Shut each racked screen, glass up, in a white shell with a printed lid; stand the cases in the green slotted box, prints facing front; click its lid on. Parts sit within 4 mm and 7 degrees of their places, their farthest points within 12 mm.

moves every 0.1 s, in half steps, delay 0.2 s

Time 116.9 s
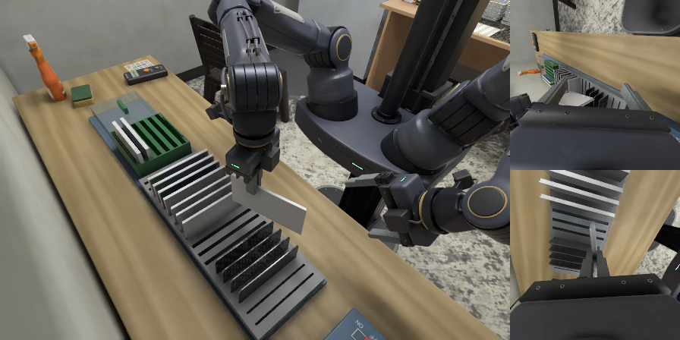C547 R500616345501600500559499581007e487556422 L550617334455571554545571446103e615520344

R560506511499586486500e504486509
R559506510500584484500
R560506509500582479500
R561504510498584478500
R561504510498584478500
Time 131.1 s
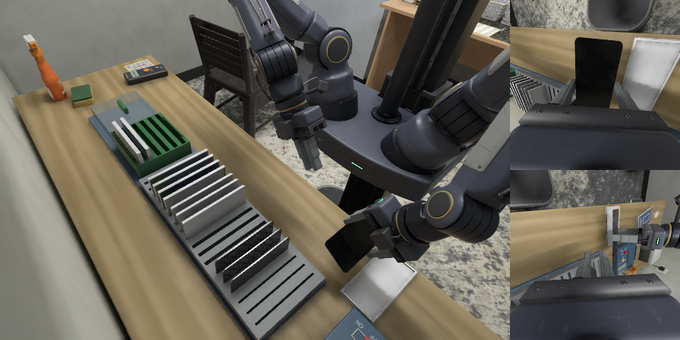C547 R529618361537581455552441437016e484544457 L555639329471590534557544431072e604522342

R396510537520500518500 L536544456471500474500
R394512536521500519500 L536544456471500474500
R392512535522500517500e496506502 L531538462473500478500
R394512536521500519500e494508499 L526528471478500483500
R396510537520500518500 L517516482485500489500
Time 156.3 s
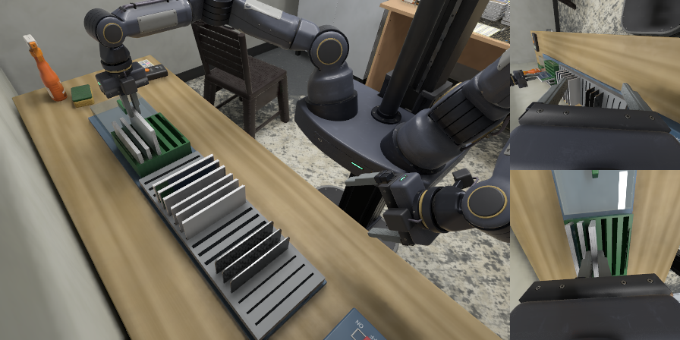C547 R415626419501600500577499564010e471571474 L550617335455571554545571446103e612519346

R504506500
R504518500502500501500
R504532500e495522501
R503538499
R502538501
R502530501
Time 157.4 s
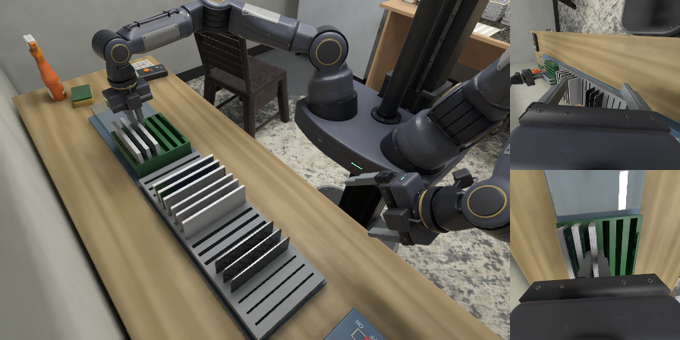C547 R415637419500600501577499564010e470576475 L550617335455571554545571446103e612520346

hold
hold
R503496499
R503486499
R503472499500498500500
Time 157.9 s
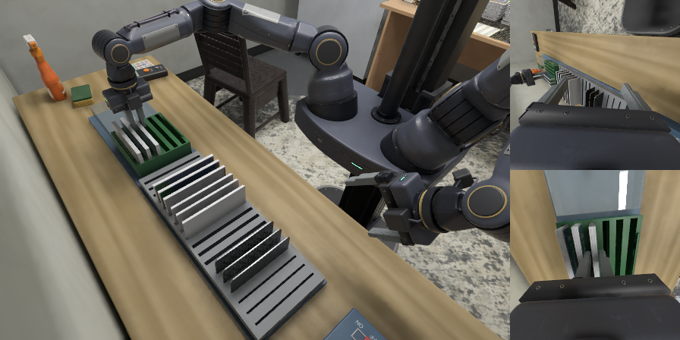C547 R415637419500600501577499564016e470576475 L550617335455571554545571446103e612520346

R509450492500494500500
R519438479500486500500
R539452451500470500500e502484480
R558478427500456500500e497498473
R567496411500448500500e494504462
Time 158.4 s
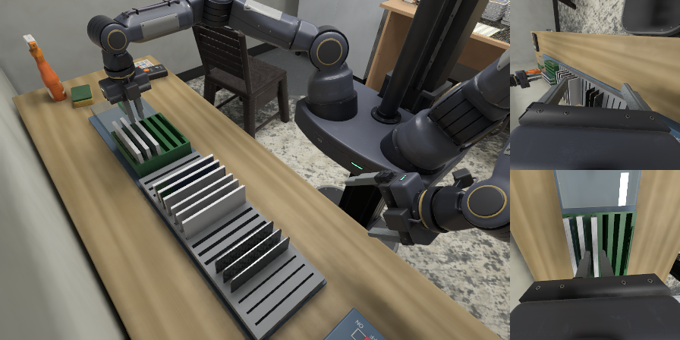C547 R417627416500600501572499569016e471572473 L550617335455571554545571446103e612520346

R568498410500446500500e495502456
R569498411498446499500e495502451
R567498414498446499500e497504448
R568498412500446500500e499508442
R567496411500446500500e502506436
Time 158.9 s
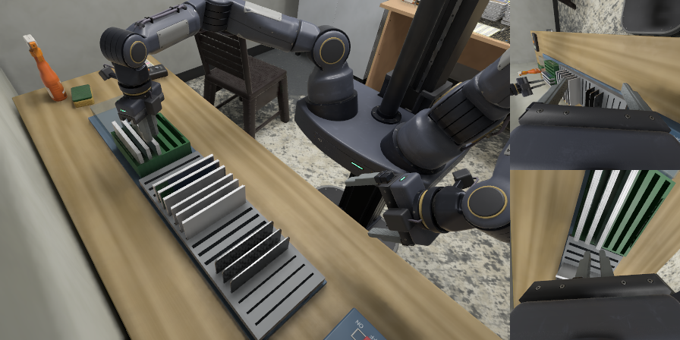C547 R434626394500600501533499594016e470571464 L550617335455571554545571446103e612519346

R566496413498448499500e503510435
R567498411498446499500
R565498415500448500500
R568498412499446502500
R568496412497446501500e518512420
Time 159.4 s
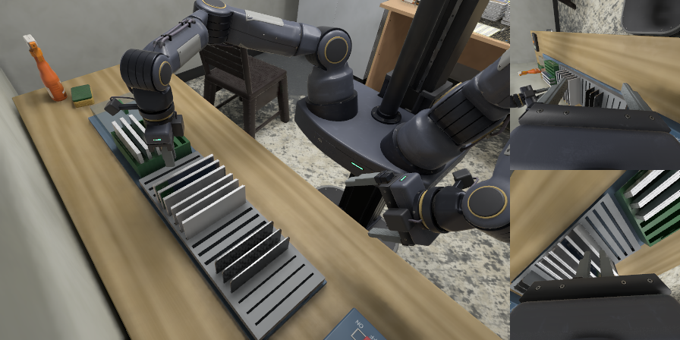C547 R451626371500600501485499599016e470573448 L550617335455571554545571446103e612519346

R567500414498448499500e522516416
R559508421500452500500e526516425
R548516435499460502500e524516438
R533524459498474499500
R514524483498488499500
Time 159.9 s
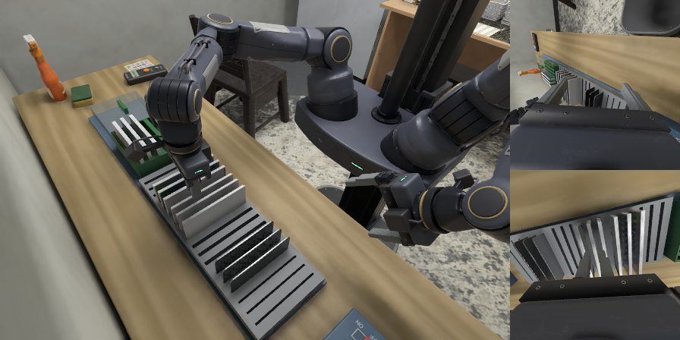C547 R467627349500600501443499582016e476575428 L550617335455571554545571446103e612519346

R504516498
hold
hold
hold
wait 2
R498498503
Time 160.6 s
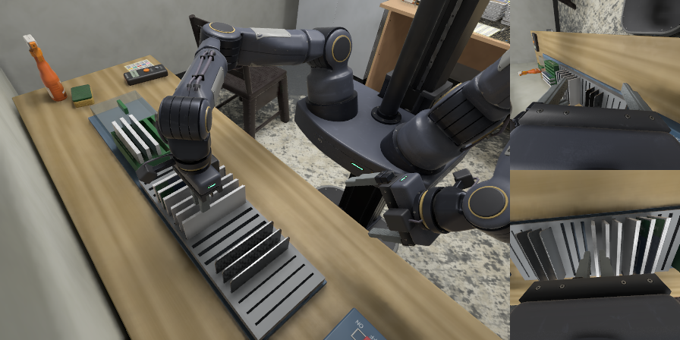C547 R470631345500600500436500577016e478578423 L550617335455571554545571446103e612520346

hold
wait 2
R503510502
R503520502
R502528501
R500528500
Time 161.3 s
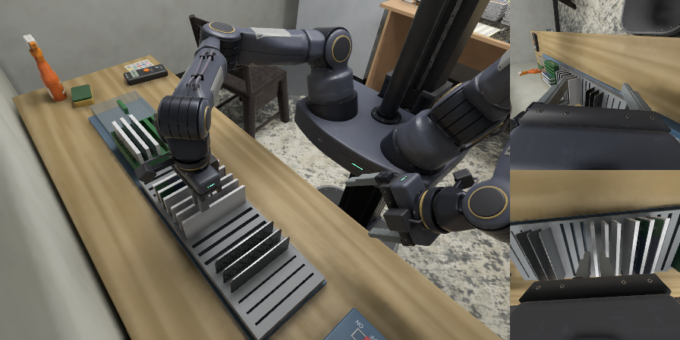C547 R470631345500600500436500577016e477578423 L550617335455571554545571446103e612520346

R501524503
R501518503
R501512503
R502508501500500500484
hold
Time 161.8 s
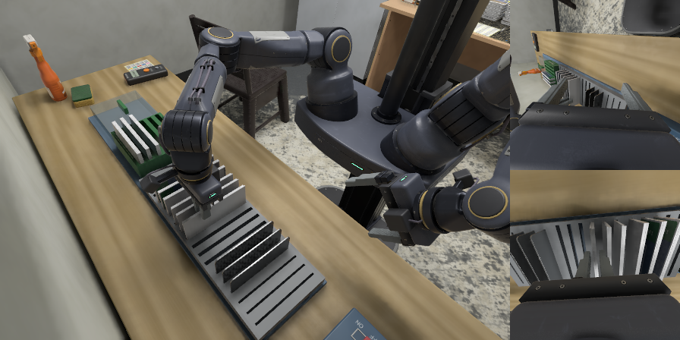C547 R470638345500600500436500577016e477581423 L550617335455571554545571446103e612520346

hold
hold
hold
hold
hold
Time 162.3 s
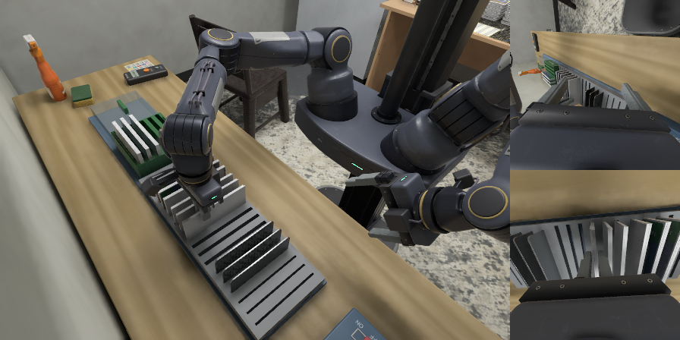C547 R470639345500600500436500577008e477582423 L550617335455571554545571446103e612520346

hold
R501496503
R501486503
R501470503
R500442504e506480494
R501420503
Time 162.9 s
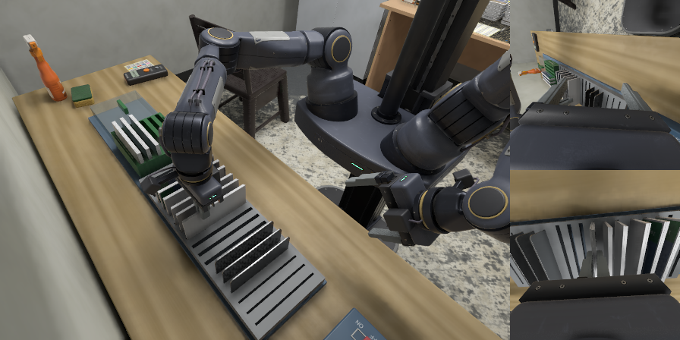C547 R470638345500600500436501577007e477581423 L550617335455571554545571446103e612520346

R502404504500502500500
R508404502500508500500
R523426504500530500500
R538456506500554500500e507478499
R551486508500572500500e500490504
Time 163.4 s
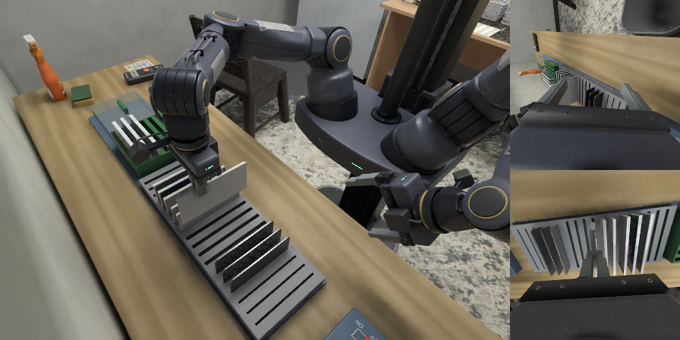C547 R471617345500600500440500580007e479572422 L550617335455571554545571446103e612519346

R556500507500580500500e500492509
R560506509500584500500e501490507
R560506509501586498500e502490504
R560506509501586498500e503488502
R560506509501586498500e504488500
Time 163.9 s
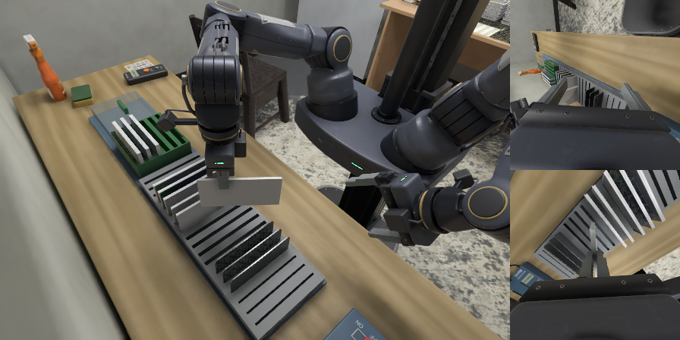C547 R485615346499600500502500600007e480567424 L550617335455571554545571446103e612520346

R560506509500584496500
R562506508499586493500
R562504508500584491500
R562504508501586489500e503492502
R562506508502584485500e500496504
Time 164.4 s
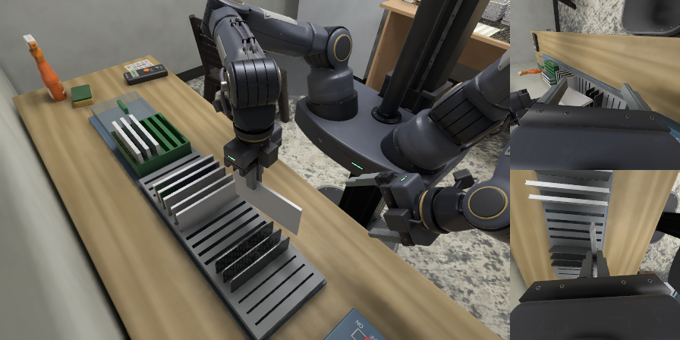C547 R500617348503600499571499571007e481563425 L550617335455571554545571446103e612519346

R563506506499582481500e498494512
R562504505499582481500e498490515
R563504506497584480500e497488517
R563504503498584478500e498484520
R563506503497582477500e501482519
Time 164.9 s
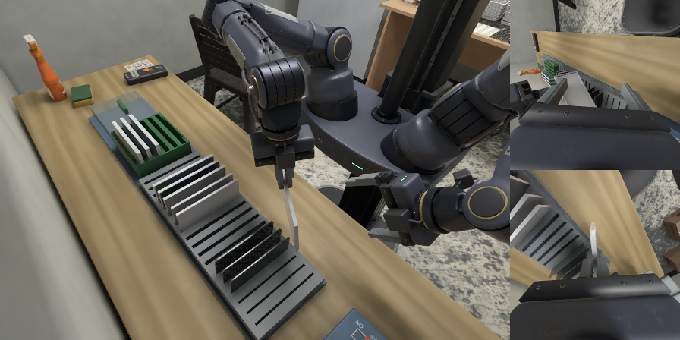C547 R516618349514599493599486504007e482560427 L550617335455571554545571446103e612520346

R563506503497582477500e504476521
R560504504495578476500e506474522
R564502502489564471500
R566502501479548465500 L501500503
R563500499468526463500 L496506507
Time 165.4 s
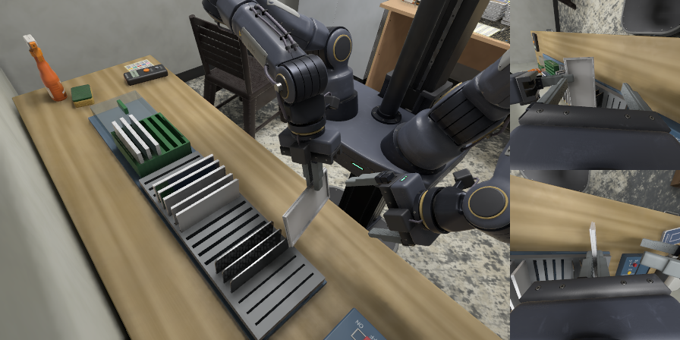C547 R533620350523594476573467440007e483554432 L550617335455571554545571446103e612519346

R557498498462510465500e471528539 L491512511
R544496500468502471500e472534530 L489516515
R532496500475500479500e479528520 L489516515
R519496499485500489500 L494510510
R506498501
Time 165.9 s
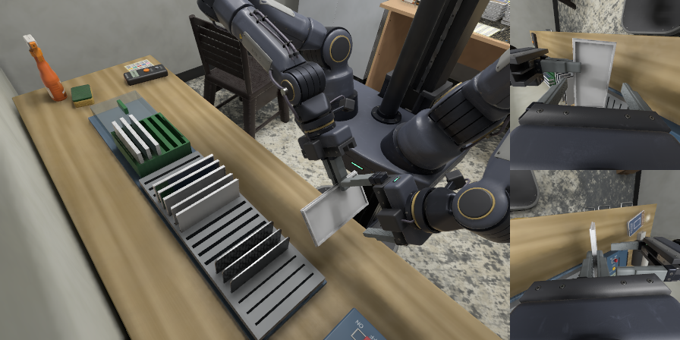C547 R547620349543574449547433443007e478556441 L549619337455571554545571446103e610520345

hold
R501498503500500500500
L501500503
L492508509
L483516518
L482520520
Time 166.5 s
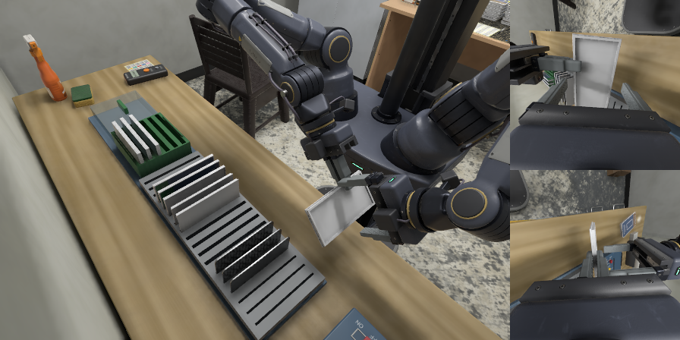C547 R548620349545571446545429445007e477558442 L548621337455571554545571446103e610520345

L487516518
L493510512
L497504505498500499476
hold
hold
